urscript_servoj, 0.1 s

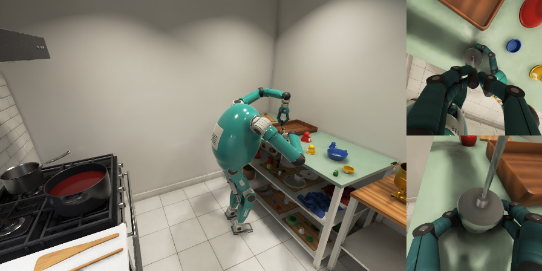R joints 51 39 -44 114 72 -50 58, 411 67 23, 9 84 -53, 99 -2 13, 54, tips 0 -28 145, 12 48 147, -12 39 147. L joints 114 53 -73 108 -75 92 26, 423 67 179, 0 0 -100, 56 -83 0, 6, tips 0 13 145, 12 -11 146, -12 -10 146. Torso joints 443. Base. Camera -602 -1354 795, 19 89 -40, 97 -22 -4
servoj([0.8879, 0.6758, -0.7620, 1.9971, 1.2529, -0.8698, 1.0186]) # right
rq_move(145) # right
set_thumb([0.000, -0.028, 0.145]) # right
set_index([0.012, 0.048, 0.147]) # right
set_middle([-0.012, 0.039, 0.147]) # right
servoj([1.9924, 0.9218, -1.2788, 1.8928, -1.3004, 1.6015, 0.4472]) # left
rq_move(243) # left
set_thumb([0.000, 0.013, 0.145]) # left
set_index([0.012, -0.011, 0.146]) # left
set_middle([-0.012, -0.010, 0.146]) # left
set_torso([0.443])
set_base([0.000, 0.000, 0.0000])

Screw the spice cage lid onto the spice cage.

servoj([0.8874, 0.6757, -0.7625, 1.9959, 1.2547, -0.8695, 1.0160]) # right
rq_move(176) # right
set_thumb([0.000, -0.009, 0.139]) # right
set_middle([-0.012, 0.012, 0.141]) # right
servoj([1.9621, 0.9105, -1.2388, 1.8958, -1.3200, 1.6305, -0.0154]) # left
rq_move(255) # left
set_thumb([0.000, -0.001, 0.139]) # left
set_index([0.012, -0.001, 0.142]) # left
set_middle([-0.012, 0.001, 0.142]) # left
